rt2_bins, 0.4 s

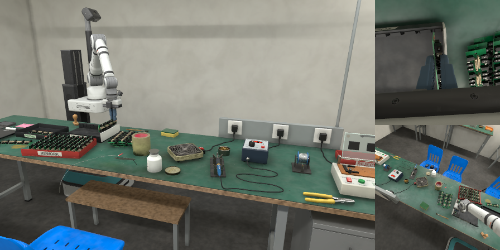R 471 -404 105, 0 -1 -100, 100 1 0, 8. Base. Camera 1426 -1806 569, -30 91 -30, 95 31 0

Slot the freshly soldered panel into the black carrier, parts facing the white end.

0 126 125 110 129 127 128 254 128 128 128
